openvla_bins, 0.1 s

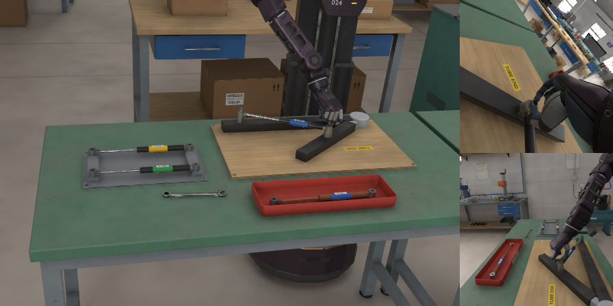R 310 -89 1801, -6 88 48, 66 40 -64, 3, tips 15 27 90, 16 48 91, 5 37 52, -9 36 47, -18 35 43. Base. Camera 843, 6 -87 -48

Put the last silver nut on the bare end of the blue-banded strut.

128 128 128 128 128 128 0 128 128 128 128 128 128 128 128 128 128 128 128 128 128 128 128 128 128
